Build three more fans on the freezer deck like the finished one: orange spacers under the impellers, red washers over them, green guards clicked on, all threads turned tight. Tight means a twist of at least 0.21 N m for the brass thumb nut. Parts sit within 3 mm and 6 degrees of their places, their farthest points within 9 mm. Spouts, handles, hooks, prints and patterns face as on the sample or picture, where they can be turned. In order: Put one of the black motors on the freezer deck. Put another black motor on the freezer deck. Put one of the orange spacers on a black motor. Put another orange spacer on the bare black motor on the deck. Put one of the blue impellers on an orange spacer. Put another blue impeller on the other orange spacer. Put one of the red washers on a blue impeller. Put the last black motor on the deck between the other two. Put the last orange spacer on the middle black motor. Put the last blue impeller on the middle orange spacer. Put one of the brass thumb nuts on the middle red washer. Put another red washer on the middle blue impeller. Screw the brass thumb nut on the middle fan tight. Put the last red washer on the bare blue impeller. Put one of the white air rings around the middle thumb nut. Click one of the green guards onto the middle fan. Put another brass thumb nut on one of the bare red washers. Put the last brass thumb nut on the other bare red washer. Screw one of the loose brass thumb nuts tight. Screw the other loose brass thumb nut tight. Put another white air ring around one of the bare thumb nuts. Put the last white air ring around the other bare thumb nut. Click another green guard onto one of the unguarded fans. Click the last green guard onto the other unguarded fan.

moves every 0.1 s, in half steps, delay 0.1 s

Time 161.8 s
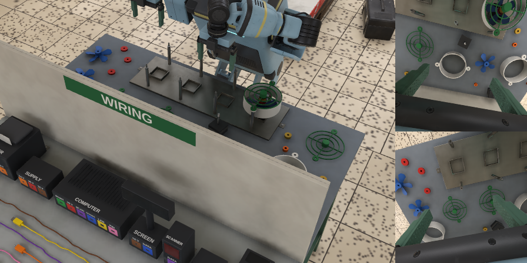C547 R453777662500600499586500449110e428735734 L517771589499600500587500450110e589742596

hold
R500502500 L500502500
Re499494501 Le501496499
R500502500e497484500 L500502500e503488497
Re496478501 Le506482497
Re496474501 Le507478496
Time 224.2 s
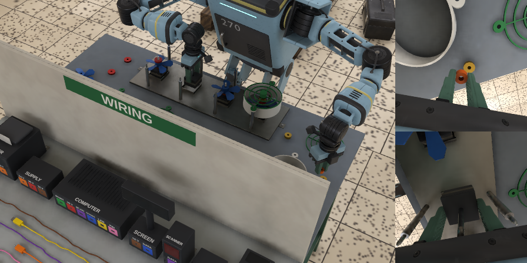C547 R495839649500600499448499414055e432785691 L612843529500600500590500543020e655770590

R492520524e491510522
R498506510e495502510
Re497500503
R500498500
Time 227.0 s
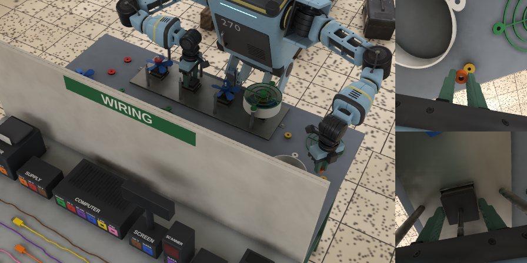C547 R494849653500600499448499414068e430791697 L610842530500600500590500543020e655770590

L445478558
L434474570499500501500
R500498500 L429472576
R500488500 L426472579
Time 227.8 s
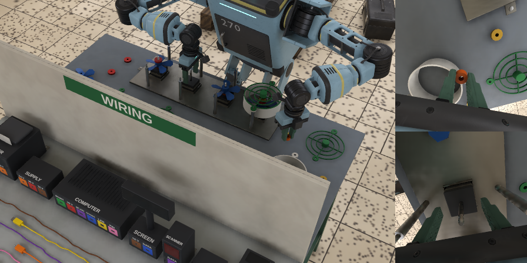C547 R494840654500600499449499414067e429788697 L582831560498600499590502543020e654766589

R472424505500502500500 L427474580e454472475
R440442507500506500500 L426474579e447466473
R412460512501508499500 L426472579501500501500e436468473
R396476515501510499500 L424474580e430466473
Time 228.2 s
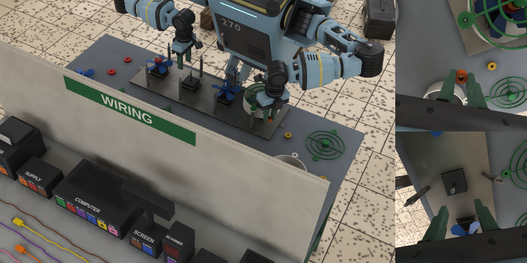C547 R485825655500600498446499416047e426779702 L566825578498600498590503543020e644761584

R392484514500510500500 L424474580500500503500e423462477
R392490514500510500500 L426480579
R392496514500512500500 L424486580
R391502515501512501500 L423496581
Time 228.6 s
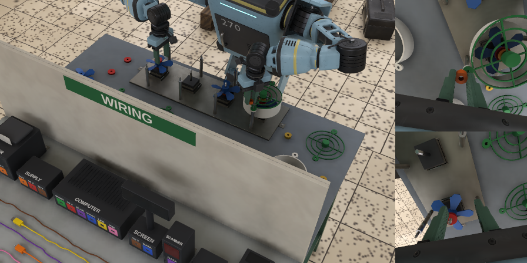C547 R461822659501600499440500420047e421776723 L549821595497600498590504543020e627753579

R389506514500510503500 L423500581500500503500e391472496
R391510513499510501500 L424502580e388474504
R392514514500510500500 L426502581e384480511
R393520515501510501500 L426506581e385488518
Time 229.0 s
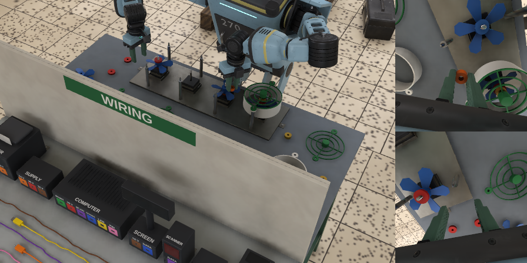C547 R437823662501600499433500425047e421777736 L532820613496600497590505543020e603747578

R392522514500510503500e503498527 L424508580500500503500
R394524513499510501500 L424508580
R395526514499510501500 L423506581
R396534515500510500500 L423512581
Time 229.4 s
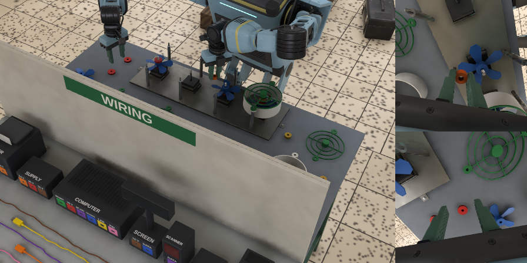C547 R413828665500600499428500431047e421777742 L515822631495600497590506543020e577745584

R395532514500510500500 L424510580500500503500
R396534513501510501500 L430510574
R399536510500510503500 L439508566
R406534509500510503500 L456506547500502503500
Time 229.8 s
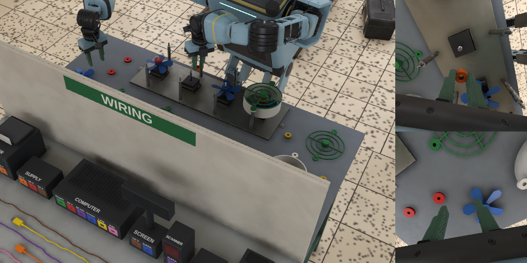C547 R390836669501600499423500436047e421779740 L499824648494600497590507543020e556747595

R418532509499508501500 L472504529e471496530
R442524505500506500500 L487500512e487496515
R465514503
R484506498 L501500499
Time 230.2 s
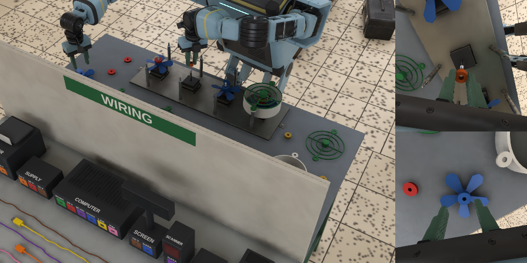C547 R375842671501600499419501441047e421782733 L494825653493600496590508543020e548748602

hold
hold
hold
L499514499
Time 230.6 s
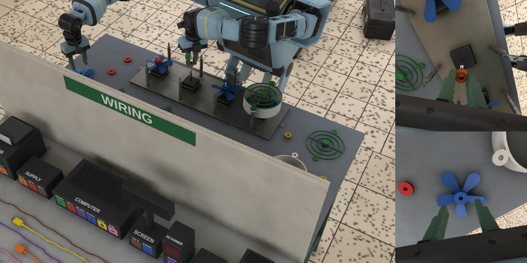C547 R373842671501600499419500441047e421782732 L494825653493600497590508543020e548748602

L500528497
L500532497
L500528500
L501524501
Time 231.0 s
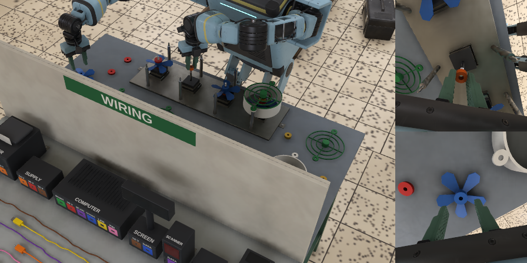C547 R373842671501600499419500441047e421782732 L494830653493600497590508543020e548751602

L501522501
L503522500
L503524500499500499500
L500530500502500493500
